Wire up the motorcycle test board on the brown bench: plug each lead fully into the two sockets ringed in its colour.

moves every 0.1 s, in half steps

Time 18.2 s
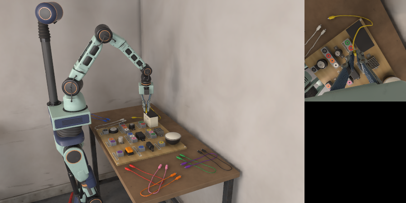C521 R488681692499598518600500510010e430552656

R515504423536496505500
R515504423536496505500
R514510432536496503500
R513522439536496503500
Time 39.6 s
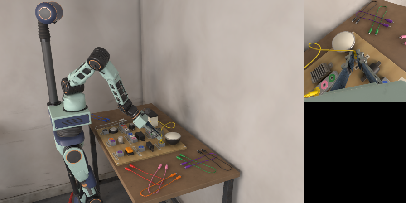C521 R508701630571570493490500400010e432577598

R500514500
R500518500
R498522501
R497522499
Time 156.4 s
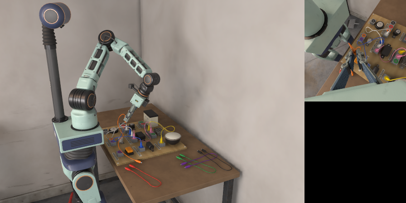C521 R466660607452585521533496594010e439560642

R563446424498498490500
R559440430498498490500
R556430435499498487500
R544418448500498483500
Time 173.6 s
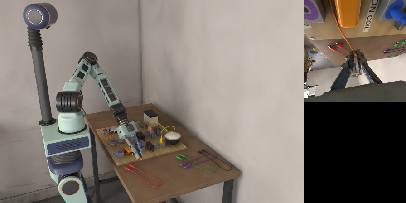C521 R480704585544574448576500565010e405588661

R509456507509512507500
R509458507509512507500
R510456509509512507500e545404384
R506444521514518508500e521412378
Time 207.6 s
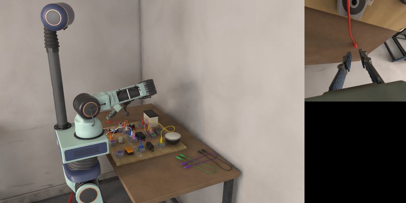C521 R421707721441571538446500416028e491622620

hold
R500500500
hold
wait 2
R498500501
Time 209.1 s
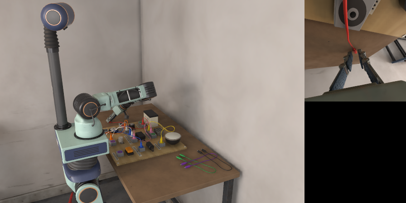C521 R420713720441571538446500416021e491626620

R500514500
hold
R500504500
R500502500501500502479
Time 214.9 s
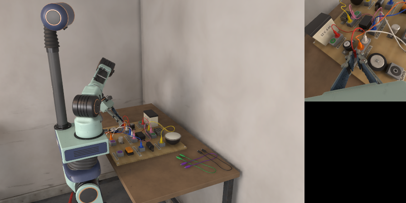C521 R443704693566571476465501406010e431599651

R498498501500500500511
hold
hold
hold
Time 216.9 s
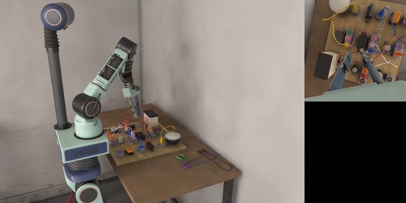C521 R476681672524596483439501421033e466566614

R588498444514518520500
R588498444517518521500
R588498444519516521500e543490412
R590498444518516519500
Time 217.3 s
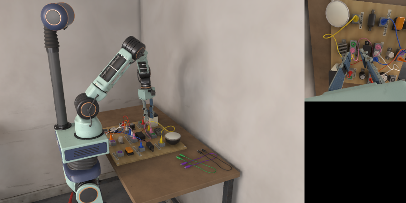C521 R495681659507600494429501429033e476562594

R590500444517516517500
R588500444517516517500
R589500442519516516500
R587500442522516517500e546536403
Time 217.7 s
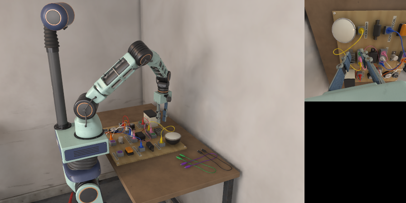C521 R515681646494599508421501438033e486565575

R587500442521516515500e546550398
R587500442521516515500e544562399
R589500442521518515500e541570400
R589500442522518513500e533578403
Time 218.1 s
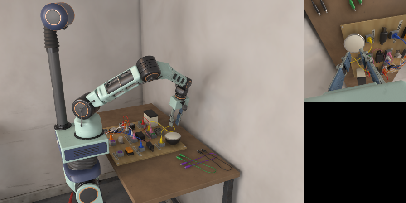C521 R534680634485595526414500449033e495578553

R585502443523516510500e525580415
R585504443523516510500e520584426
R585512443524516512500e518592437
R583528442523516510500e517598450
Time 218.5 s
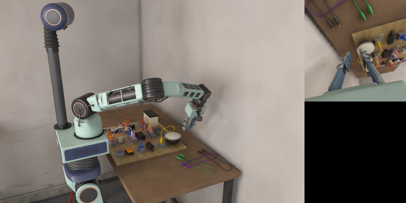C521 R552682621481587544408500460033e500597536

R580546445523516510500e514612460
R571562451525516510500e509616469
R556574461524516508500
R540574471524518506500
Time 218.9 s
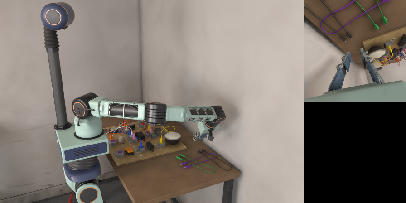C521 R566696610481576562404500471033e502621530

R527568481521518505500e489594478
R513556489521514505500
R504542494516510502500
R502524499509508501500
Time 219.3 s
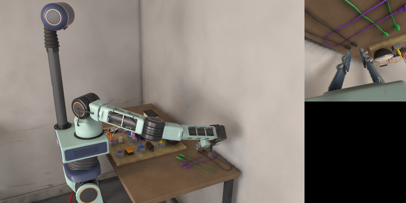C521 R569707608485566574402500480033e500638526

R500512500504504500500
hold
hold
hold
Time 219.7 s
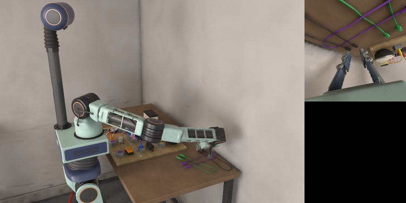C521 R569708608486565575402500481033e499640525

R498500501496502500496
R496502501493502498500
R496508501493504498500
R496514501491504499500
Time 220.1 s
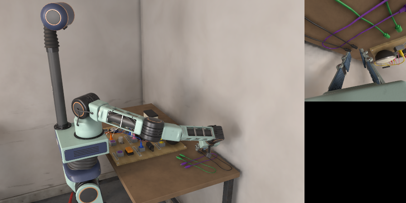C521 R568709608488569572401500484033e499638524

R496520500491504499500
R496522501493504498500
R498518501496502500500
R500514500497500499500
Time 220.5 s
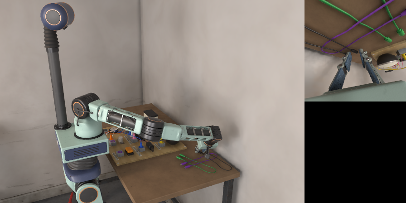C521 R568713608490572569401500485029e499637524

R500510500
R500506500
hold
hold
R500504500500500500470
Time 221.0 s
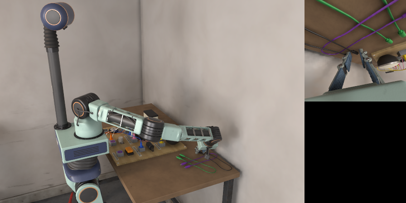C521 R568714608490572569401500486029e499638524

hold
hold
hold
hold
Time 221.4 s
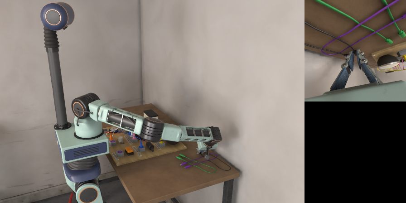C521 R568714608490572569401500486011e499638524

hold
hold
hold
R500486500498500501500
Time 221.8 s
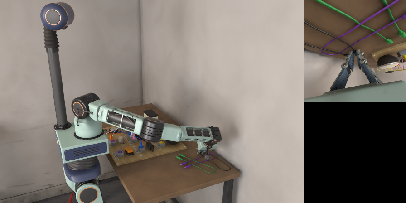C521 R568714608490572569401500486010e499638524

R500464500498498501500
R502432499497498499500
R503408501497496499500
R504394500499494496500
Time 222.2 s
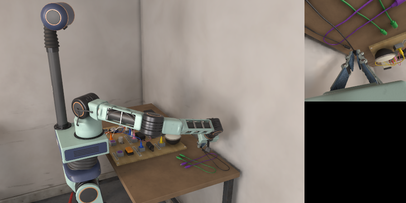C521 R568701608490573567401501484010e499630522

R509390501502494493500
R513388499505494492500
R514388499507492491500
R516390498506492489500e494450502
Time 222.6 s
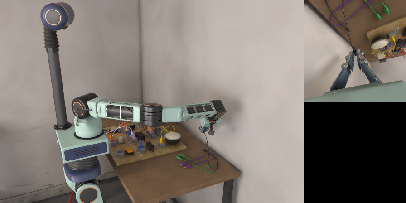C521 R570677608491572568402507479010e498619521

R517392500506494487500
R515392501506494487500e494466502
R514390499506494487500e497476503
R514392497506494487500
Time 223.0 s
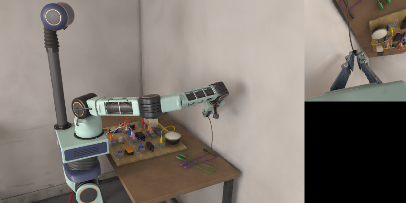C521 R574653608495570571405518475010e497610522

R512392498506494487500
R508390499506494487500
R503390497506496487500
R502392495507496484500
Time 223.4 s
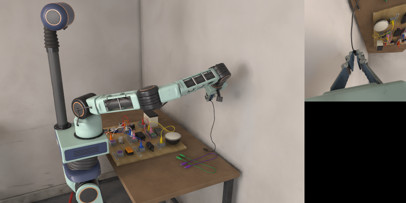C521 R575629607499568573408528472010e496601525

R502390495507496484500
R500392496505494485500e496472519
R500392496505496485500e501472523
R500390496505496485500e496462527
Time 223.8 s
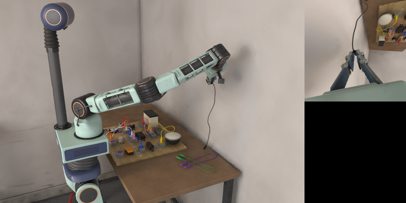C521 R576605606504565576413540471010e495594528

R499388496505496485500
R491392504503498486500
R479398512502498489500
R457414527498498490500
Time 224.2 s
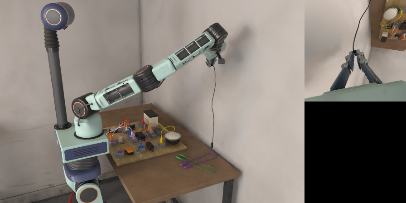C521 R573581607509562578418549470010e493583536

R437434542495498491500
R420456553493498494500
R413478558493496494500e472482466
R411492563493496494500e474490467
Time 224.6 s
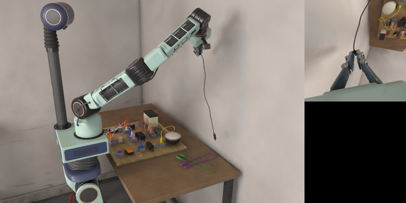C521 R557571618511566574422552466010e486575531

R412498560494496496500
R408500562492496497500
R408500562492498495500
R410500561492498495500
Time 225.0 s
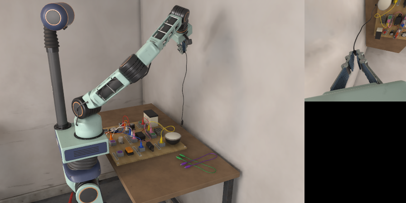C521 R538571631513570571425553461010e480570527

R408500562492496495500
R410498561493496494500
R412500560493496494500e468462517
R410500561493496494500
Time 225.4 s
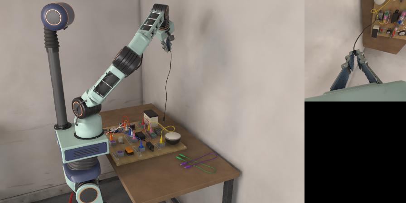C521 R518571645515573567428554457010e473562530

R411500563492498495500
R411498563492498495500
R410500561493496494500
R410500561495496493500e464462540
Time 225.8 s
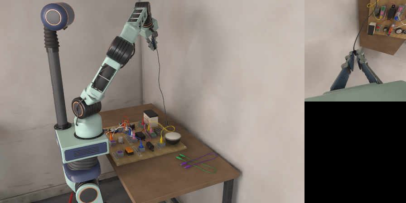C521 R498571659518576562432555452010e466554538

R412500560493498494500e458458546
R411500563493498494500e459462555
R411500565493496494500
R413500562493496494500e473476562
